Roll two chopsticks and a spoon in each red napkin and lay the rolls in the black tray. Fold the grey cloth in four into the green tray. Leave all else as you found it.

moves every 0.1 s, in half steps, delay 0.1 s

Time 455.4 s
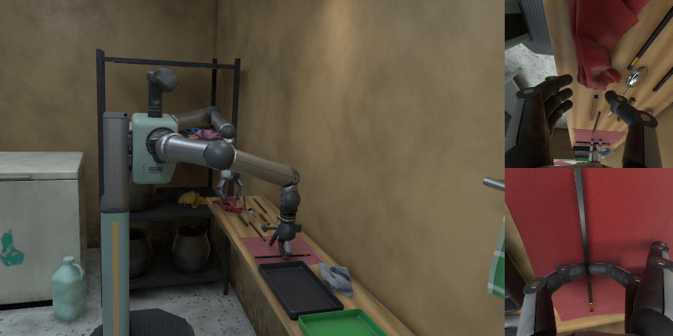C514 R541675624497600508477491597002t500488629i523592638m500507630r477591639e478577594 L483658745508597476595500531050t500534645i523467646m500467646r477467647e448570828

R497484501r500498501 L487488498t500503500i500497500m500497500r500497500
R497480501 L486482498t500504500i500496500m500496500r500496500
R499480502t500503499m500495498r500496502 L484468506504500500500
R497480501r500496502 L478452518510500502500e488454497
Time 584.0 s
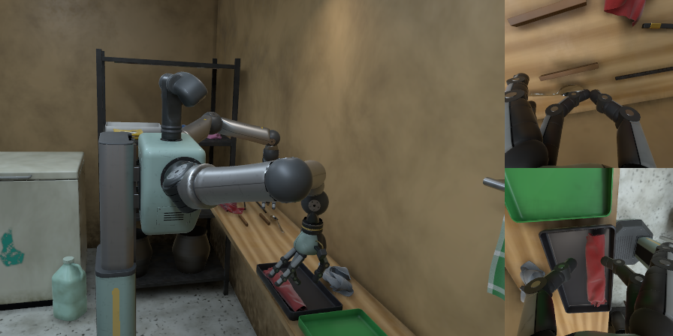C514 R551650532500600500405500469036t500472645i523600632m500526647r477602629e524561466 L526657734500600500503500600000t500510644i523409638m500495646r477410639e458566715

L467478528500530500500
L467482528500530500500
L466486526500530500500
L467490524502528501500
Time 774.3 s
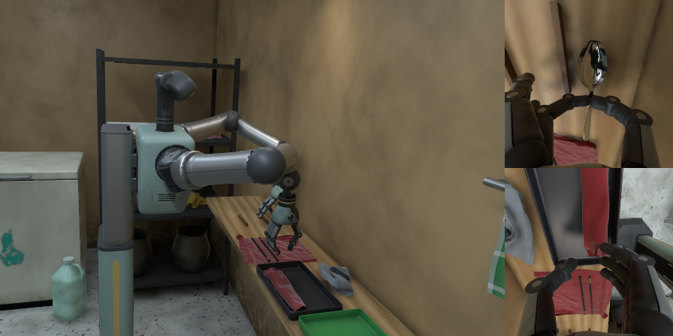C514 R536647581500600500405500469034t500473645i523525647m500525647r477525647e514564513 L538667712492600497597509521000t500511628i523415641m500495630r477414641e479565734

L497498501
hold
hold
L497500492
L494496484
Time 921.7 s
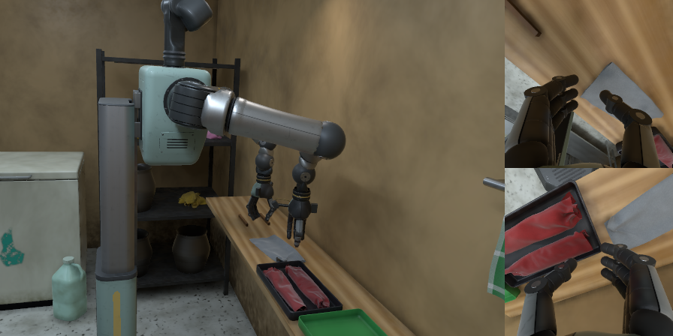C514 R549644591498600504500496600036t500472645i523526647m500526647r477526647e552546519 L519654668500600500585500448032t500526645i523476647m500476647r477476647e473538705

R509498462498486499500 L506514487500528500500
R508498464498486499500t500499500i500501500r500501500 L503512488500526500500t500499500m500501500
R510496465498486499500 L502512490500522500500
R510496465498486499500 L504514491500520500500
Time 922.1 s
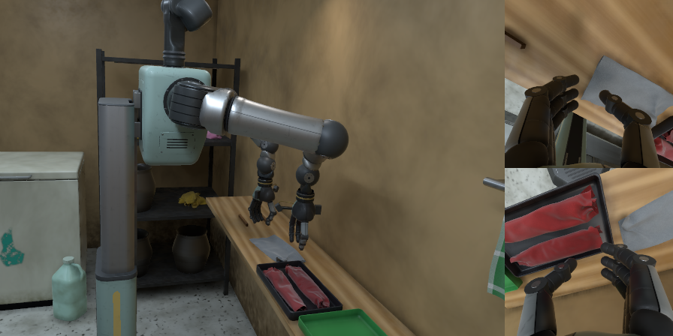C514 R551643584499600503489497599037t500472645i523527647m500526647r477527647e552545512 L520657665500600500573500431031t500525645i523477647m500477647r477477647e476539704

R510496465499486497500 L503514493500518500500
R509498467499488497500t500499500m500501500 L502514492500514500500
R507498466498488499500 L499516493501514498500
R507498466498488499500 L501516494501514498500
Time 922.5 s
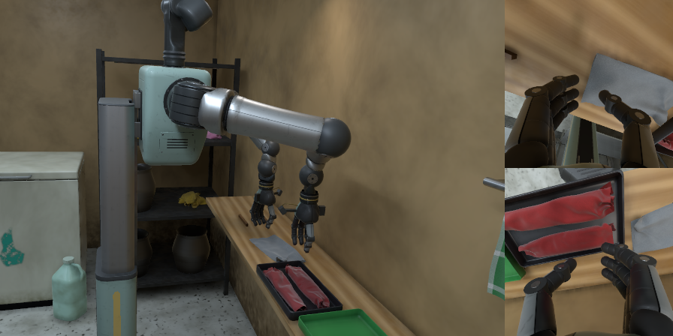C514 R553642577500600502480498598037t500472645i523527647m500527647r477527647e551543507 L521659664500600500564500423030t500525645i523477647m500477647r477477647e477540702

R507496470498488499500e499486479 L503516495500512500500
R507496470498488499500e499484479 L503518495500512500500
R508498473498490499500e498490481 L501518494500512500500
R506500474498490499500i500501500e498492486 L501516494500510500500
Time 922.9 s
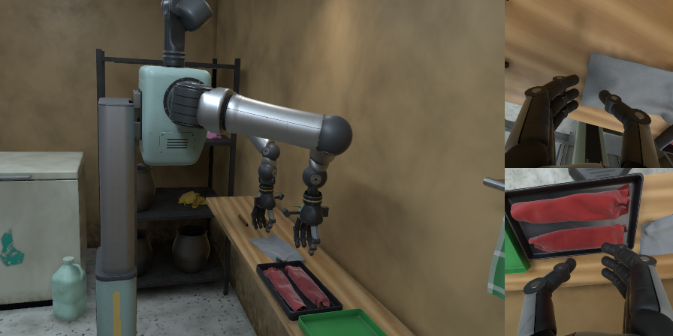C514 R555641570500600501471499596039t500471645i523527647m500527647r477527647e551541502 L522663663500600500556500417030t500525645i523477647m500477647r477477647e479542701

R505498476500490500500 L501514494500508500500
R506498478500492500500 L500514496500508500500
R505498480498492499500 L499512497501508498500
R503500484498494499500 L499510497501506498500
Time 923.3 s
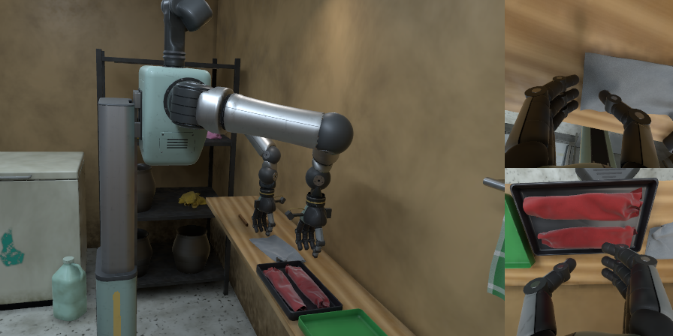C514 R557641564500600500463500593039t500471645i523528647m500527647r477527647e550539497 L522667662500600500549500413030t500525645i523477647m500477647r477477647e481544699

R501500489500496500500 L499506497500504500500e498510499
Le497506501
hold
hold
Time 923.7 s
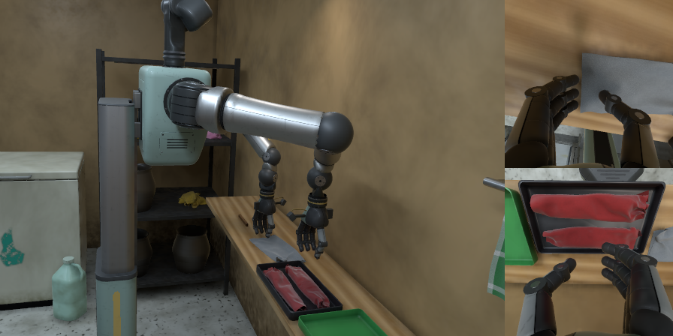C514 R558640563500600500461500592039t500471645i523528647m500527647r477527647e550539496 L522667662500600500547500412030t500525645i523477647m500477647r477477647e481545699

L498506499
L498510499
L498512499
L498514499
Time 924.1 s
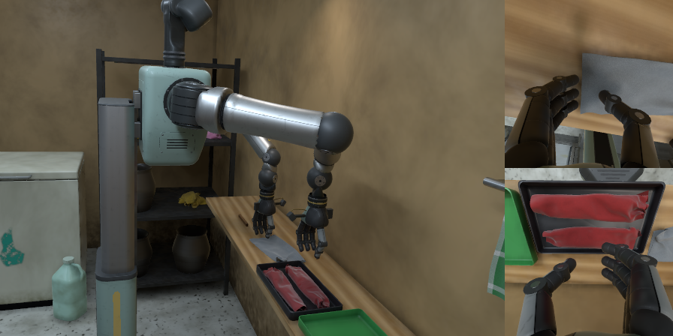C514 R558640563500600500461500592039t500471645i523528647m500527647r477527647e550539496 L522668662500600500547500412030t500525645i523477647m500477647r477477647e481546699

L498514499
L500514500
L500514500
L498514499
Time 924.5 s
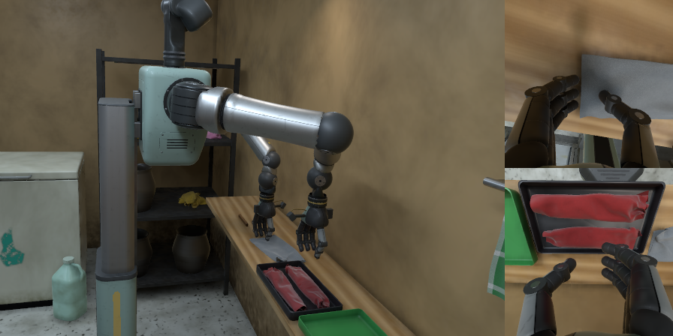C514 R558640563500600500461500592039t500471645i523528647m500527647r477527647e550539496 L523671662500600500547500412030t500525645i523477647m500477647r477477647e482548698

L497510501
L497506501
hold
L497506501
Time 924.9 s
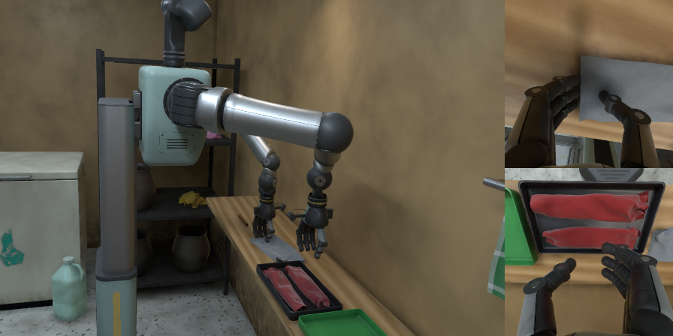C514 R558640563500600500461500592039t500471645i523528647m500527647r477527647e550539496 L523673661500600500547499412030t500524645i523477647m500477647r477477647e482549697

Lt500501500
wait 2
L498506499t500499500i500502500m500501500r500501500
L499506497t500496499i500503499m500503499r500503499
Lt500492498i500505499m500504499r500504499
L500506496t500494498
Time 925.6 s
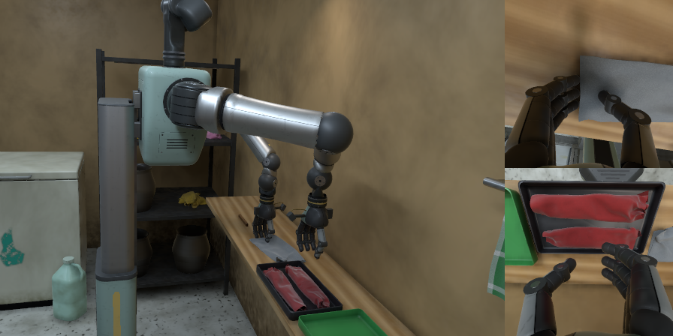C514 R558640563500600500461500592039t500471645i523528647m500527647r477527647e550539496 L523673661500600500547500412025t500522644i523479646m500479646r477479646e482549697

Lt500492498i500504499m500504499r500504499
L500504496i500504499r500504499
L501504494t500495499m500503499
L501504494t500496499i500503500m500503500r500503500
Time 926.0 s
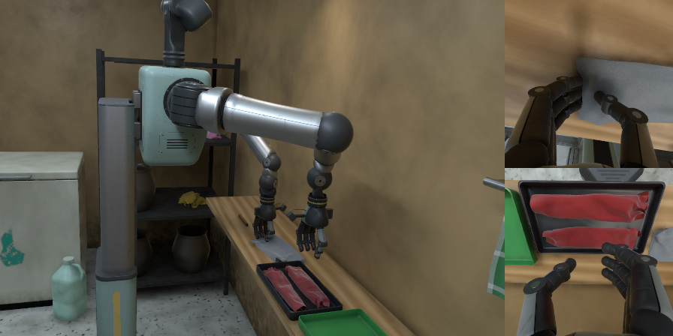C514 R558640563500600500461500592039t500471645i523528647m500527647r477527647e550539496 L523673660500600500547500412017t500516643i523483645m500482645r477482645e483549697

L501504494t500496499m500503500r500503500
L501502494i500502500m500503500
L502504492t500497500i500502500m500504500r500503500
L501504494i500503500
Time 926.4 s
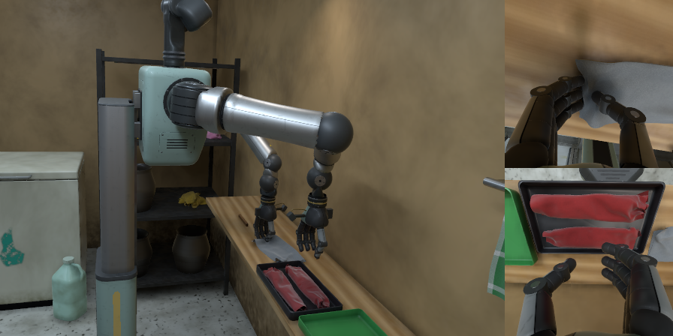C514 R558640563500600500461500592039t500471645i523528647m500527647r477527647e550539496 L524673659500600500547500412011t500513642i523485645m500484645r477485645e483549696

L501502494t500498500m500503500r500502500
Lt500497500i500503500m500503500r500503500
L499504497
Lt500497500i500503500m500503500r500503500
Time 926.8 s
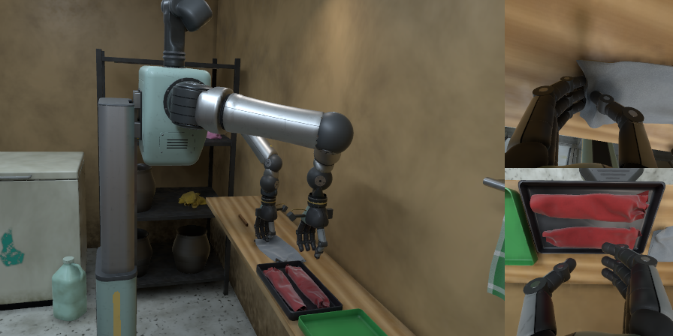C514 R558640563500600500461500592039t500471645i523528647m500527647r477527647e550539496 L524673659500600500547500412006t500510642i523488646m500486646r477488645e484550695

L499504497i500503499m500504499
Lt500497499r500503499
Lt500497499i500502499m500505499
Lr500502500
hold
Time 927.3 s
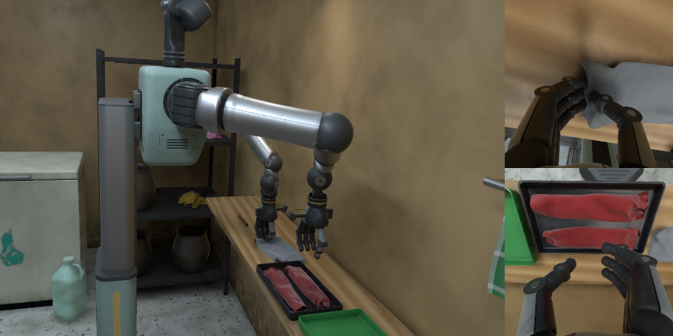C514 R558640563500600500461500592039t500471645i523528647m500527647r477527647e550539496 L524673658500600500547500412005t500509642i523490645m500487646r477490645e484550695

Lt500497499
Li500502500
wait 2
Lt500496499m500505499
hold
L496500498r500501500
L496496498r500502500
L499488497t500496499i500502500m500505499
L501482498
